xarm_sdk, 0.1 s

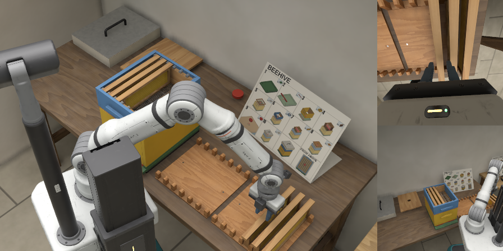R -284 -445 123, 0 0 -100, -96 -29 0, 32. Base. Camera -960 233 1552, 59 -34 -73, -49 -87 0
arm.set_servo_cartesian([-284.3, -445.0, 123.1, -179.9, -0.1, -72.9])
arm.set_gripper_position(248)
base.move(0.0, 0.0, 0.0)

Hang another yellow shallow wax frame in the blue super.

arm.set_servo_cartesian([-280.1, -455.5, 116.4, -179.9, -0.1, -72.9])
base.move(0.2, 0.0, 0.0)
